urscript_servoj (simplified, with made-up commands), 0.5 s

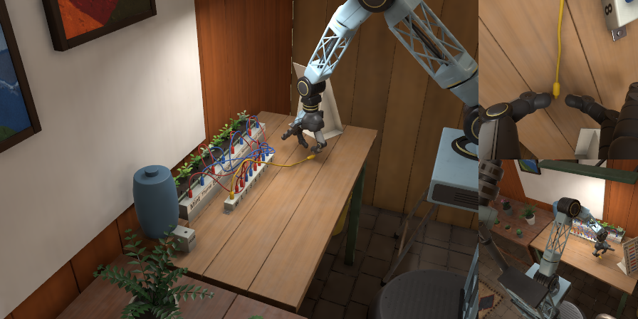R joints -4 40 -18 114 20 30 0, 644 -127 849, -1 -3 -100, 88 -48 0, 23, tips 0 -24 158, 30 125 157, 0 22 160, -30 124 157. Torso joints 508. Base. Camera 168 1403 1750, 40 -76 -51, -90 -44 -3
servoj([-0.0612, 0.6985, -0.3229, 1.9812, 0.3449, 0.5203, 0.0046])
rq_move(217)
set_thumb([0.000, -0.024, 0.158])
set_index([0.030, 0.125, 0.157])
set_middle([0.000, 0.022, 0.160])
set_ring([-0.030, 0.124, 0.157])
set_torso([0.508])
set_base([0.000, 0.000, 0.0000])

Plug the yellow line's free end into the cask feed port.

servoj([-0.0270, 0.7689, -0.2781, 1.9760, 0.3808, 0.4486, -0.0080])
rq_move(218)
set_thumb([0.000, -0.024, 0.157])
set_middle([0.000, 0.021, 0.159])
set_base([0.000, 0.000, -0.0003])
